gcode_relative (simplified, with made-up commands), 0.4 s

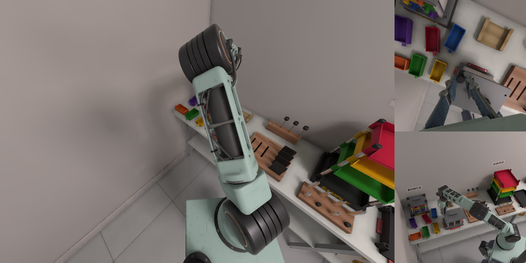R 593 -47 135, 1 0 -100, -17 -99 0, 22. Base. Camera -4 130 646, 63 -3 -78, -6 -100 0

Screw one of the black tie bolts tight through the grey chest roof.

G91 G1 X0.6 Y-0.1 Z0.4 A0.3 B0.1 C0.0 S38.3
